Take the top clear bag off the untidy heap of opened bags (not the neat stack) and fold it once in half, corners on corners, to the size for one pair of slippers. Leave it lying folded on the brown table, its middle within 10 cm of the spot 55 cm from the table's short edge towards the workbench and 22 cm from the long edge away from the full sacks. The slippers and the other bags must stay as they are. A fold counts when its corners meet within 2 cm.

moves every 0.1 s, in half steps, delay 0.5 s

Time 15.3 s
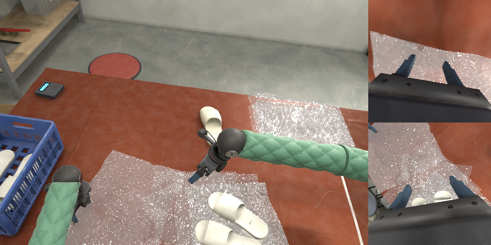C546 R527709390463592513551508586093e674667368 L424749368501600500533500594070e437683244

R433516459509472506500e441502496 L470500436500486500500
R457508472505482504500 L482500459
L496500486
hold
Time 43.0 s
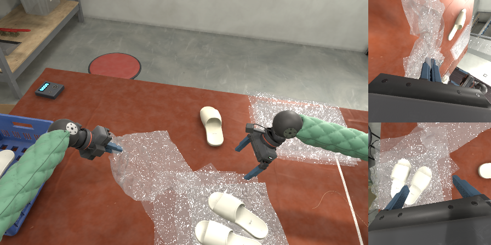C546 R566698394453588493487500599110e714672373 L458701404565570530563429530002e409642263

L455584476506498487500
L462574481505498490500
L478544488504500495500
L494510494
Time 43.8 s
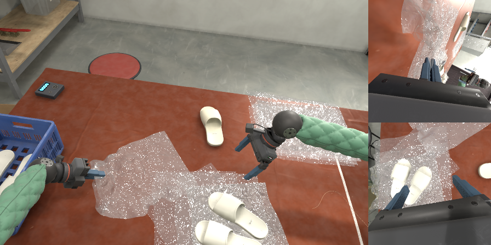C546 R566698394453588493487500599110e714672373 L442729396574557535552418525002e409645261

hold
L500496500
hold
hold
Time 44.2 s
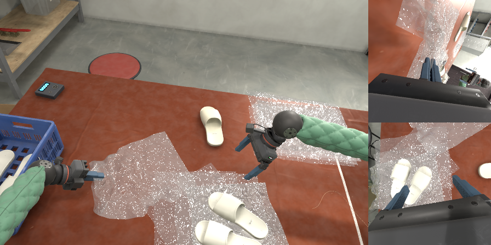C546 R566698394453588493487500599110e714672373 L442729396574557535552418525002e409645261

hold
hold
hold
hold
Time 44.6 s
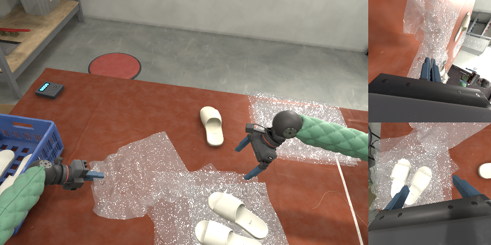C546 R566698394453588493487500599110e714672373 L441730396574557535552418525002e409645261

hold
hold
hold
hold
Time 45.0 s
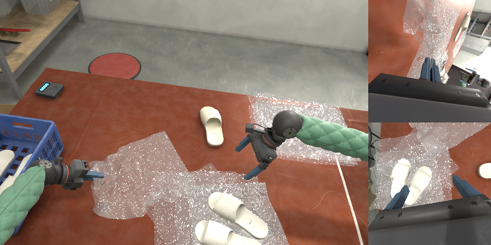C546 R566698394453588493487500599110e714672373 L441730396574557535552418525002e409645261

hold
hold
hold
hold
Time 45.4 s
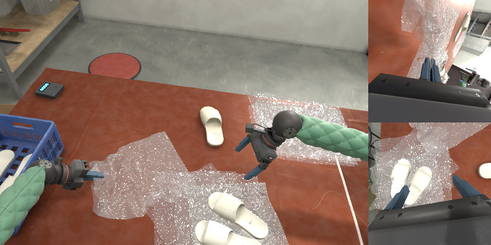C546 R566698394453588493487500599110e714672373 L441730396574557535552418525002e409645261

hold
hold
hold
hold
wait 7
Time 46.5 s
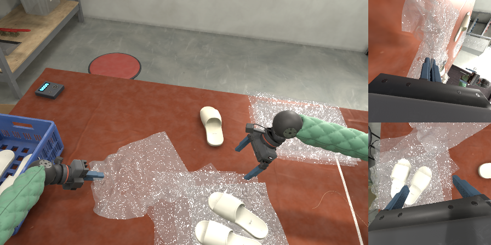C546 R566698394453588493487500599110e714672373 L441730396574557535552418525002e409645261

hold
hold
hold
hold
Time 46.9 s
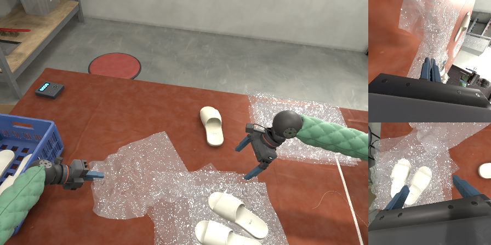C546 R566698394453588493487500599110e714672373 L441730396574557535552418525002e409645261

hold
hold
hold
hold
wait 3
